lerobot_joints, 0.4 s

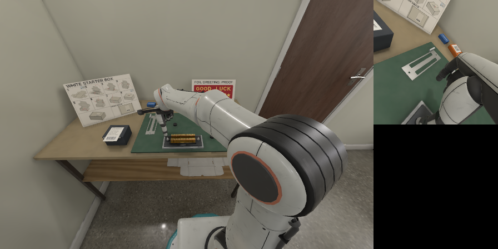R joints -27 4 105 -22 42 6, 595 269 97, -1 -1 -100, 96 29 -1, 69, tips 21 6 177, 21 131 178, 9 62 105, -14 57 94, -30 56 84. Torso joints 313. Base. Head -3 40. Camera 26 153 590, 77 -3 -64, -4 -100 0
{"j1.pos": -27.0, "j2.pos": 4.0, "j3.pos": 104.5, "j4.pos": -21.7, "j5.pos": 41.8, "j6.pos": 5.9, "grip.pos": 51, "thumb_x.pos": 21.2, "thumb_y.pos": 6.0, "thumb_z.pos": 177.0, "index_x.pos": 21.4, "index_y.pos": 130.7, "index_z.pos": 178.3, "middle_x.pos": 8.6, "middle_y.pos": 61.7, "middle_z.pos": 105.4, "ring_x.pos": -13.8, "ring_y.pos": 57.3, "ring_z.pos": 93.7, "little_x.pos": -30.1, "little_y.pos": 55.6, "little_z.pos": 84.2, "t1.pos": 313.3, "forward.pos": 0.0, "left.pos": 0.0, "turn_left.pos": 0.0, "pan.pos": -2.5, "tilt.pos": 39.9}

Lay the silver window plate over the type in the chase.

{"j1.pos": -22.2, "j2.pos": 12.9, "j3.pos": 93.6, "j4.pos": 4.6, "j5.pos": 44.9, "j6.pos": -38.6, "grip.pos": 34, "thumb_x.pos": 22.1, "thumb_y.pos": 21.6, "thumb_z.pos": 174.0, "index_x.pos": 21.4, "index_y.pos": 111.6, "index_z.pos": 175.2, "middle_x.pos": 8.6, "middle_y.pos": 61.6, "middle_z.pos": 105.4, "ring_x.pos": -13.9, "ring_y.pos": 57.4, "ring_z.pos": 93.9, "little_x.pos": -30.0, "little_y.pos": 56.0, "little_z.pos": 83.9, "t1.pos": 313.2, "forward.pos": 0.2, "left.pos": 0.0, "turn_left.pos": 0.0, "pan.pos": -2.5, "tilt.pos": 39.9}
